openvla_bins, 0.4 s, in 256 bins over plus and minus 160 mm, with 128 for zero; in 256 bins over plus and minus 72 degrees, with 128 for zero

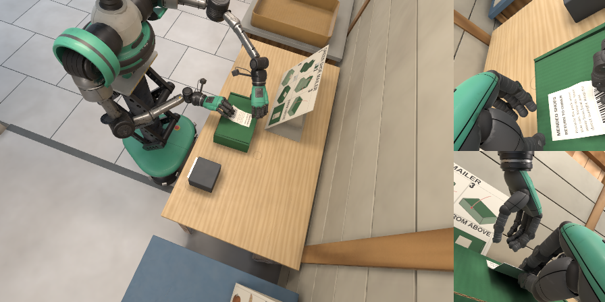R 24 -191 1119, 75 48 45, 54 -6 -84, 0, tips 15 40 124, 20 50 125, 4 53 125, -12 48 121, -28 50 109. L 128 -184 1100, 1 44 90, -4 -89 44, 30, tips 15 -24 124, 21 -69 125, 4 -69 125, -12 -70 122, -28 -72 110. Base. Camera 1840, 8 -42 -91

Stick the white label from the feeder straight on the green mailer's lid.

126 129 132 128 128 128 0 128 128 128 128 128 128 128 128 128 128 127 128 128 128 128 128 128 128 128 128 128 81 128 128 128 128 128 128 128 128 128 128 128 128 128 128 128 128 128 128
